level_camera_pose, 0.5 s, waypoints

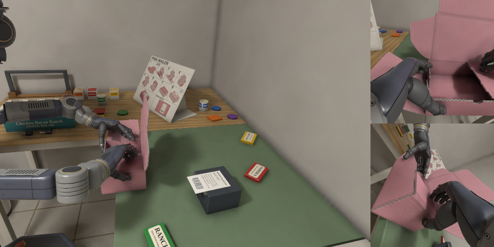R -163 470 596, 49 73 48, -15 -47 87, 53, tips 15 13 125, 21 80 125, 4 81 125, -13 81 121, -28 83 109. L -240 492 761, 44 69 -57, -86 14 -50, 96, tips 15 11 122, 25 -106 124, 4 -106 125, -12 -107 122, -28 -104 103. Base. Camera 554, 2 45 89, 100 -4 0
R459618399549573548485453587053t500500500i500500500m500500500r500500500l500500500 L440623440544569443414514450096t500500500i500500500m500500500r500500500l500500500 B500500500

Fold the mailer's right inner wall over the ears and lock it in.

R459618399549573548485453587049t501504499i500499500m500501500l500499500 L440624440543569442414511450087t503496501i478492493m507516503
